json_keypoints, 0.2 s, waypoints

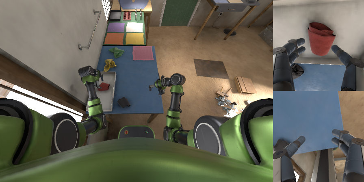R 440 -158 891, 4 14 -99, -25 -96 -14, 66, tips 0 -42 145, 12 41 147, -12 41 146. L 540 333 850, -9 1 -100, 99 -14 -9, 66, tips 0 42 146, 12 -41 147, -12 -41 147. Base. Head 0 63. Camera 96 0 1575, 45 0 -89, 0 -100 0
{"right": {"points": [435.5, -174.6, 1009.8, 450.8, -117.0, 897.2, 429.3, -199.3, 885.0], "thumb": [0.0, -42.2, 145.4], "index": [11.5, 40.8, 146.5], "middle": [-11.5, 40.7, 146.4]}, "left": {"points": [551.4, 331.7, 969.4, 582.6, 327.2, 845.9, 497.9, 338.9, 854.0], "thumb": [0.0, 42.0, 145.5], "index": [11.5, -41.1, 146.9], "middle": [-11.5, -40.9, 146.7]}, "base": [0.0, 0.0, 0.000], "head": [0.001, 1.101]}

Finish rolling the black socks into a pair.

{"right": {"points": [435.4, -174.6, 1009.8, 450.8, -117.2, 897.1, 429.4, -199.2, 884.9], "thumb": [0.0, -42.5, 145.4], "index": [11.5, 40.1, 146.5], "middle": [-11.5, 40.0, 146.4]}, "left": {"points": [569.1, 329.5, 980.4, 593.4, 326.0, 854.8, 506.6, 337.8, 869.1], "thumb": [0.0, 42.9, 145.5], "index": [11.5, -42.1, 146.9], "middle": [-11.5, -42.4, 146.8]}, "head": [0.003, 1.100]}
